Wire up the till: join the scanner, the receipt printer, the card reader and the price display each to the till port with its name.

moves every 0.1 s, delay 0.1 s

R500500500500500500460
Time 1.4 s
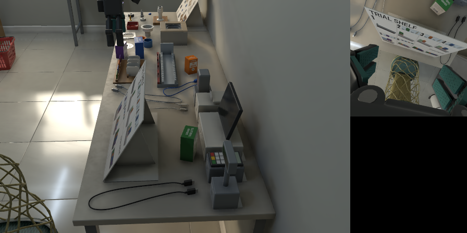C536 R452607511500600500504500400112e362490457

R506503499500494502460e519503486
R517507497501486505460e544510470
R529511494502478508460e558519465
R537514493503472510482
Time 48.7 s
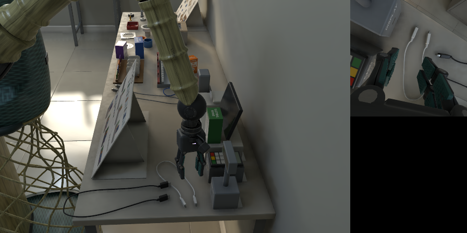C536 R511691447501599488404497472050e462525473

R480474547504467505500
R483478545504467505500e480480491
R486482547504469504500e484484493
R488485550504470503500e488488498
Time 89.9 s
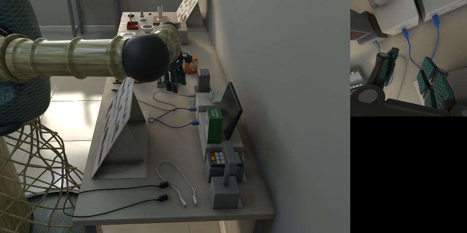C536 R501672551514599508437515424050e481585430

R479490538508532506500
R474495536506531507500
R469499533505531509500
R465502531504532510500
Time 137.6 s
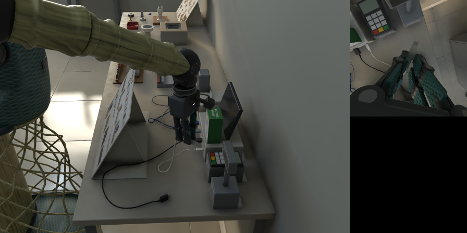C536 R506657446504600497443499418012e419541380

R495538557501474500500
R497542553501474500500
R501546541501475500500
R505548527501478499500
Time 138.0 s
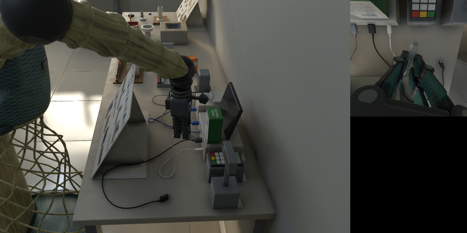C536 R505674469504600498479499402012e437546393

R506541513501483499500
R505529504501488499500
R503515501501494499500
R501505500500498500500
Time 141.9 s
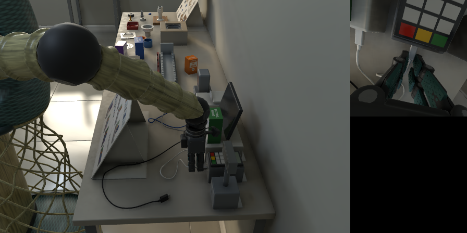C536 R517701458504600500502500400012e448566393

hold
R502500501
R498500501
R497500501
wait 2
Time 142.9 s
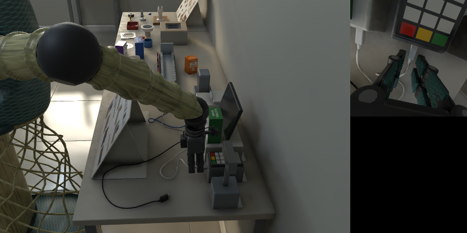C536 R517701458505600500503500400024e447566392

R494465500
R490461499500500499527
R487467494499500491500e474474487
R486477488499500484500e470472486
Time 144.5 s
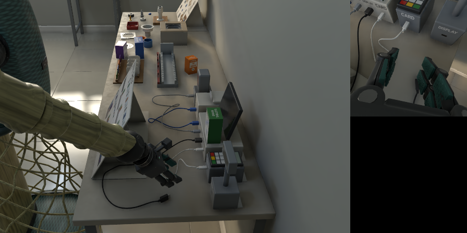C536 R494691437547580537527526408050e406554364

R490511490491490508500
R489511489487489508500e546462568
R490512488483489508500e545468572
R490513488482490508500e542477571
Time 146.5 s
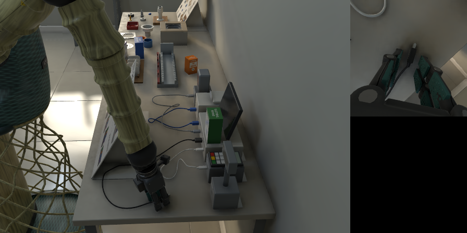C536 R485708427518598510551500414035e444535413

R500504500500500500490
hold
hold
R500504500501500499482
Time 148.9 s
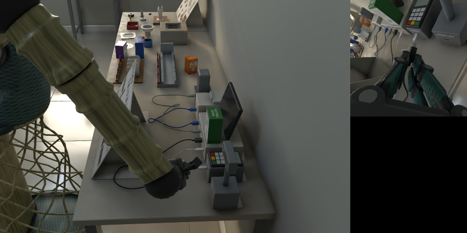C536 R503676427522562575516574435010e427542386

R509517499526501507500
R505521500524501507500
R505520501522501506500e508560484
R504517500518501505500e506550489
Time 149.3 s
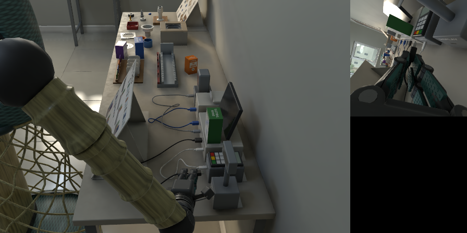C536 R509683426519524595505597475010e431569374

R501510499510500503500e503528495
Re501509499
hold
hold
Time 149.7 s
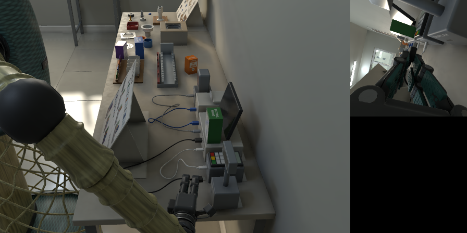C536 R510688425518508598500600492010e433583371

hold
hold
R501510500
R503521500
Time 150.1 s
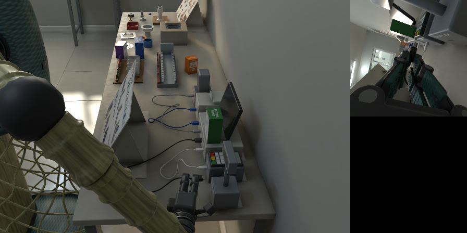C536 R510688426518509598500600491010e433582371

R504529501
R504532500500501500500
R505526500
R506518501
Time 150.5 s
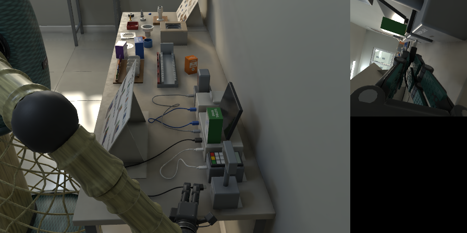C536 R512698426517508598500600492010e437592374

R507508502
R507502501
hold
R501499501
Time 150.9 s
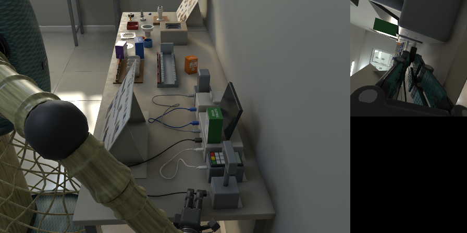C536 R515705426518508598500600491010e440597376

R500499501
hold
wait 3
R499499501
hold
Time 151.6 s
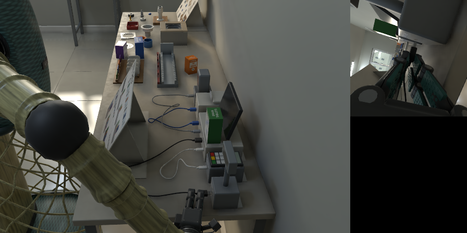C536 R515704426518508598500600491010e440597376

hold
hold
R503499501e505499505
R505499501e505500505
R506499502
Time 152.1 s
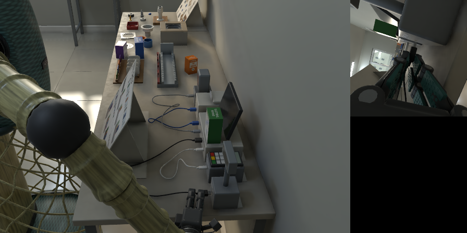C536 R516704426519508598500600492010e441597376

R505500501
R504499501
hold
hold
R508499501
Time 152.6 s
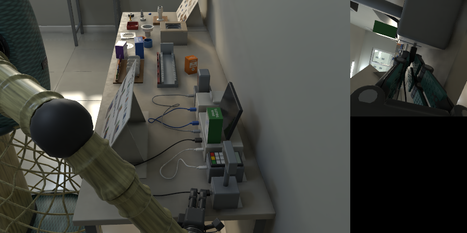C536 R517704426518508598500600491010e442598378

R512499501
R512499501
hold
R507499501
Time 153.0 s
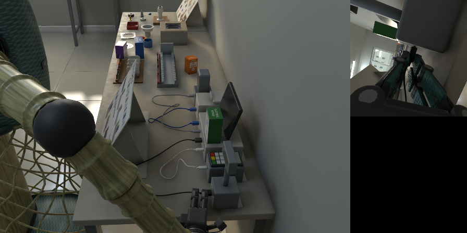C536 R519704426517508598500600492010e444599379

hold
R506499501
R502499501
R497499500
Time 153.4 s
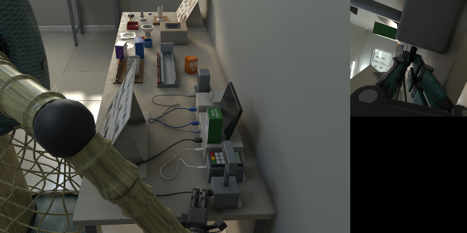C536 R519704426517508598500600492010e443599379

R497499500
hold
hold
R498499499500500500514
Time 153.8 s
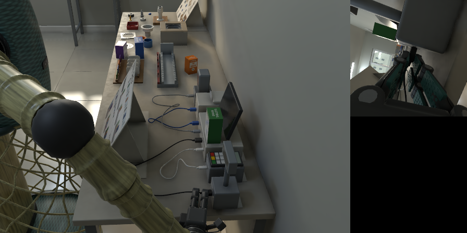C536 R519704426519508598500600492010e443598378

R499499497500500500511
R497498488
R495494481
R489482482
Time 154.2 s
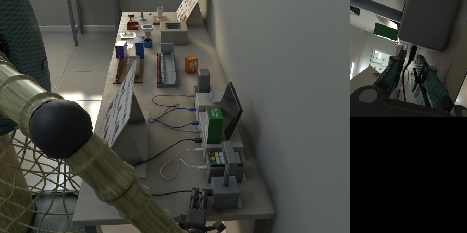C536 R518704425519508598499600492021e441598377

R484469489499499500540
R485463498495499500540
R490461504491498501540
R493462508488497501540
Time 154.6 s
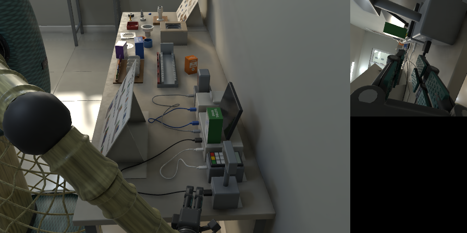C536 R513693418519511598499599489035e433587371

R496463511485497502540
R498463512484497502527
R499464512483497502500
R500463518479497503500
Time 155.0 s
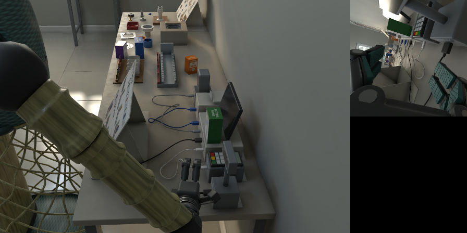C536 R511677422515532594497595469103e427564373

R499461527475496504500e494430541
R498464537471496504500e490435542
R498473546469496502500e494440549
R498483553469496501500e502447558
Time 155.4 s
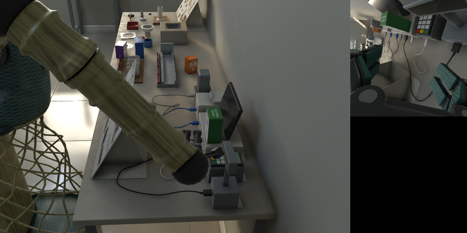C536 R510661432508563577494578437102e424536389

R499493557471496501500e510457565
R499499556473496501500e514465571
R499501554475496501500e516471576
R498501553477497500500e515476581
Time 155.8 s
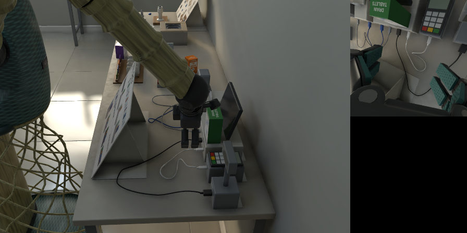C536 R510657455503590543497543410102e428516416

R497501551478497500500e512482583
R498501547479498501500e509488581
R499501537483498500500e505493571
R499500525489498500500
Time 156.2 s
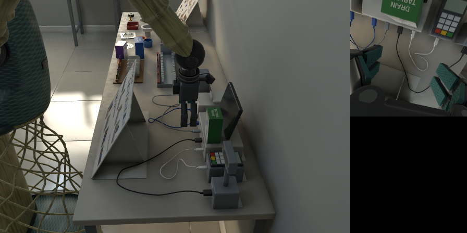C536 R510658478500599511501511401102e434508452

R499499511495500500500
R500499502
R500500499500500500500
hold
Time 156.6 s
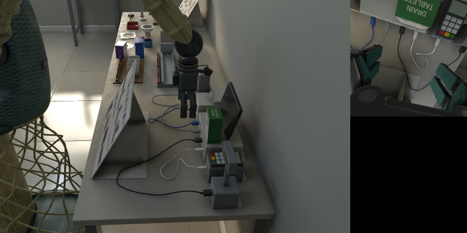C536 R510658484500600500502500400102e435507467

R502500501
R511500503
R523502504
R536504506
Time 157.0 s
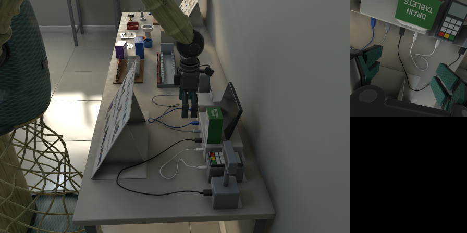C536 R512658485500600500503500400102e436508467

R544506508500501500500
R541508507
R532512506
R520518504
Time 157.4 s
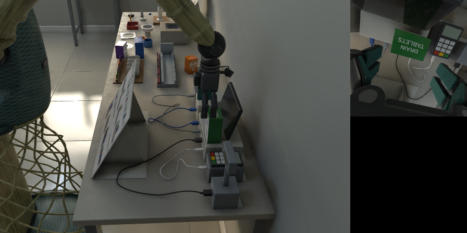C536 R529660487500600500502500400102e446517469

R510522502
R503523501
R501520501
R500512500
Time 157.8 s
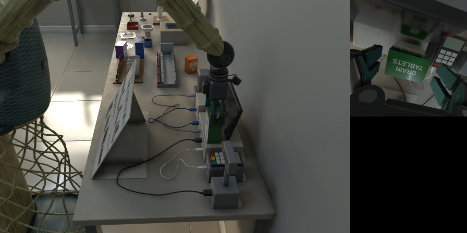C536 R535669488500600500502500400102e452525470

hold
hold
R500499501500500500465
R500500501
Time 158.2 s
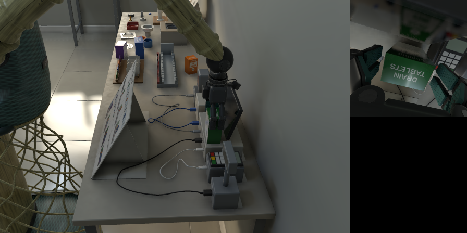C536 R535672488500600500502500400102e454527471

hold
hold
hold
hold
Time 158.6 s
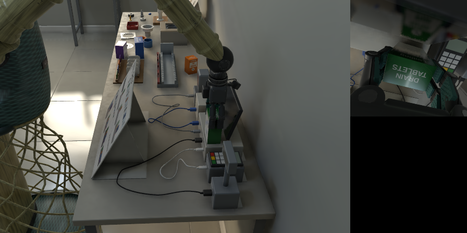C536 R535672488500600500502500400073e454527471

R500500500500500500492
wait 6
R500501499
hold
hold
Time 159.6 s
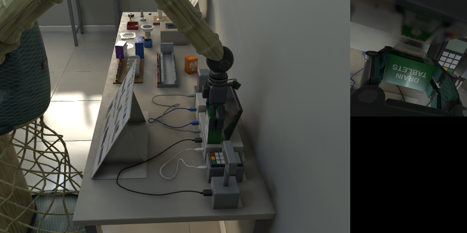C536 R535672488500600500502500400073e454527471

hold
R495493500
R489487499500501500500
R479488498500503500500
R471493497501506502500
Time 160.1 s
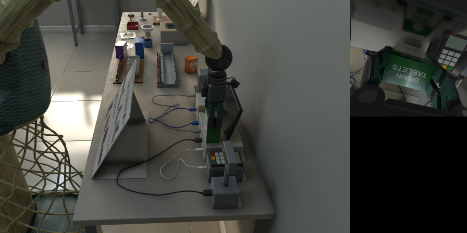C536 R533670488500600500501500400073e452524470

R471498495502515504500
R476501492503525506500
R478503492503530507500
R479502492503530506500
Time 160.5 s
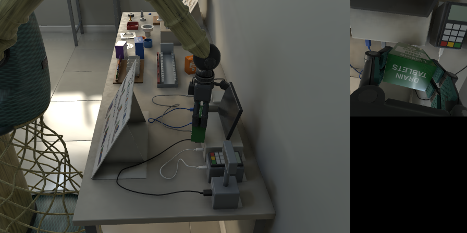C536 R521669486496600504478503402073e447519470

R478502491503529506500
R477502491504529506500
R478502491504530506500
R479502492503529506500
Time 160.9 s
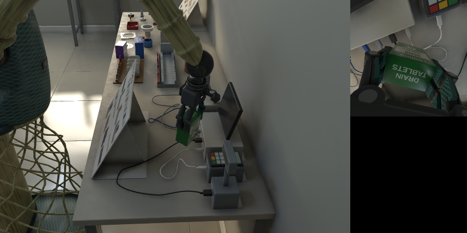C536 R512670482491599512437504422073e445517468

R480504493503526506500
R481507494503522505500
R484512495502513503500
R488515498
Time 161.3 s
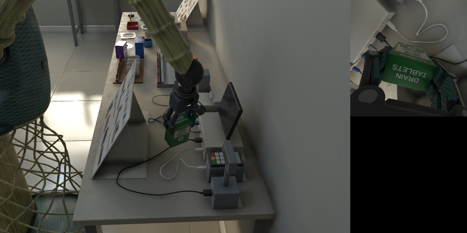C536 R504672479490597520413501450073e443515464

R493510500
hold
hold
hold
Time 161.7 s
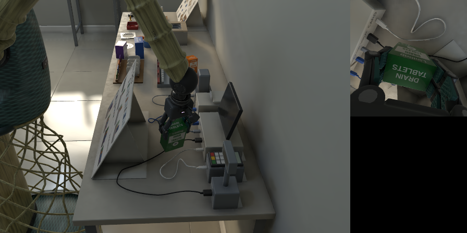C536 R499677478490597522410500457073e444516462

R500508500
R500517501499500500500
R500519501497499499500
R500516502495498497500
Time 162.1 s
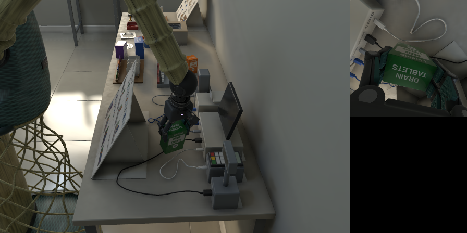C536 R499680478489597521410500457073e447519463

R498514505492496495500
R497513507490493494500
R499511509490488494500
R502508510492484494500
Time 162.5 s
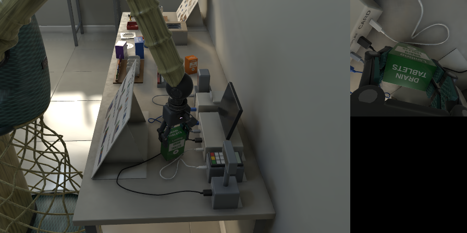C536 R499687479493599512412500452073e449522475

R504505509495482495500
R506502508497480497500
R508501506498478499500
R508501506499479500500
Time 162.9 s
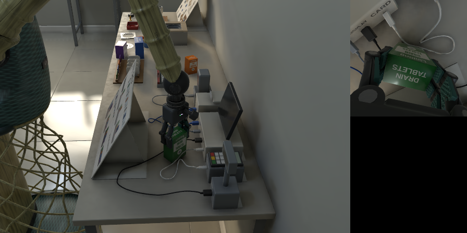C536 R501690484500600501430500429073e450523485

R506502504500485500500
R504502502501491500500
R502501501501495499500
hold
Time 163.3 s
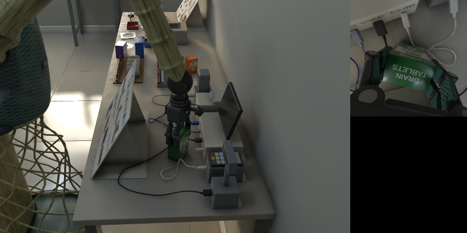C536 R504691485500600500449500414073e451525483

hold
R500502500500500500525
hold
hold
